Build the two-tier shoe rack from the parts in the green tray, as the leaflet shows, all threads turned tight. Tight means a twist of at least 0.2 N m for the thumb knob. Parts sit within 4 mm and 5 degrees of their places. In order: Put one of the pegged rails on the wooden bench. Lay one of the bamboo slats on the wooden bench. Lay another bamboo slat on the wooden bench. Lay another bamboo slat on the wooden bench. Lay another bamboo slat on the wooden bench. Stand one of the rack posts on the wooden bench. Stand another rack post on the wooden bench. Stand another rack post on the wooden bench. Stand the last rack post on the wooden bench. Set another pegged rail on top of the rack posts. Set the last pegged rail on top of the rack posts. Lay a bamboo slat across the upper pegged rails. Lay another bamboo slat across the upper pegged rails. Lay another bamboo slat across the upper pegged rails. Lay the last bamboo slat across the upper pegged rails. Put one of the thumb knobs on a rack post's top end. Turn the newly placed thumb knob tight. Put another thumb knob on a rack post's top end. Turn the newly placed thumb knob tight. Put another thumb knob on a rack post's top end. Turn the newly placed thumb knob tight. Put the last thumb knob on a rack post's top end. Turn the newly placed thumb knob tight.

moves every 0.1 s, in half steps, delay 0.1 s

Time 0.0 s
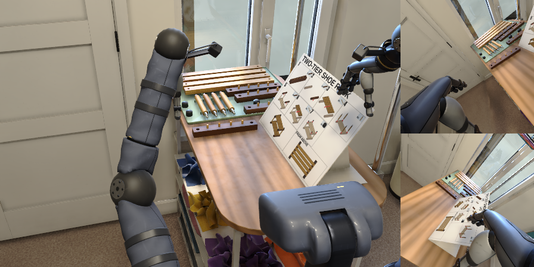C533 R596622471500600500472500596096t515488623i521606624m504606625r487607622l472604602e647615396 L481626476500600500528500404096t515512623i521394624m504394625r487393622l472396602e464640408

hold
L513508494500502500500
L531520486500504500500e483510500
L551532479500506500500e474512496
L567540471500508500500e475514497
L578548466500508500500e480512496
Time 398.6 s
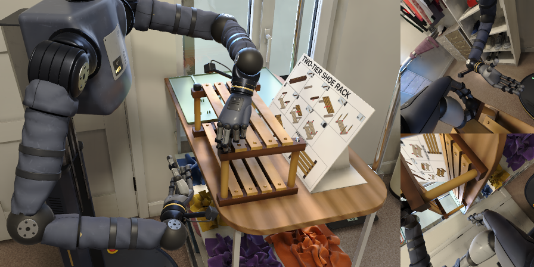C533 R484670469480444580531574560096t515488623i521606624m504606625r487607622l472604602e408658403 L516652467500600500540500592017t516470624i525436626m507439625r490457556l478458551e518608567

hold
hold
L501500503500486500500t500482495i498510497m499507497
L501498503500472500500t501500500i500501500m500501500
L499498502500478500500t501501500i500498500m500499500
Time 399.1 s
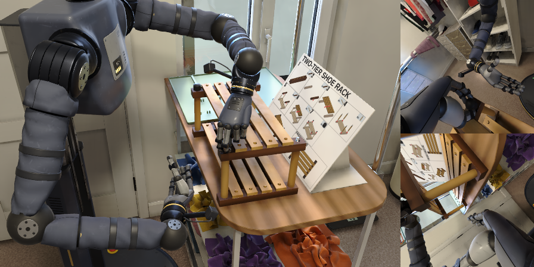C533 R484670469480444580531574560096t515488623i521606624m504606625r487607622l472604602e408658403 L517652467500600500535500594018t515470624i525436626m507439625r490457556l478458551e518608567

Lt502502500i500497500m500498500
Lt501503500i500497500m500497500
Lt501506500i499494500m500493500r500501502l500501501
Lt499504500i499496500m500493500r500504504l501502505
Li499498499m500496500r500501505l500501503
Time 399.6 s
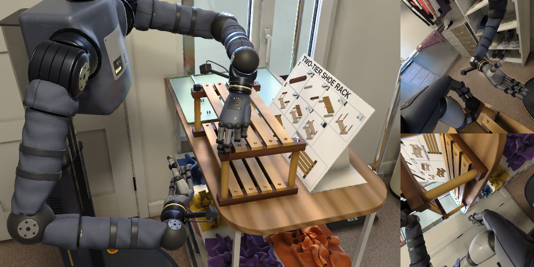C533 R484670469480444580531574560096t515488623i521606624m504606625r487607622l472604602e408658403 L516652467500600500528500596029t517476624i524430626m507432625r490458557l478458552e518607568

Lt498501500r500501503l501502505
Lr500499504l500501504
Lt498501500m499500500
Lr500500503l500500502
hold
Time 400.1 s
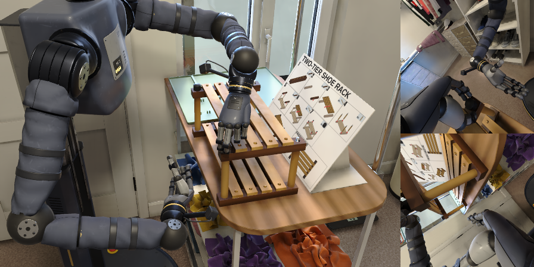C533 R484670469480444580531574560096t515488623i521606624m504606625r487607622l472604602e408658403 L516652467500600500528500596032t516476624i524429625m506429625r490459564l478461558e518607568

L502500501t498502500r500500502l501500501
L502500501500494500500t499500500m500501500r500501502
L500500500502464501500t498501500i500501500
L498500499502430501500e492524516
L497500501500412500500t499500500e484550507
L497498501499410497500t501497500i500503500m500504500
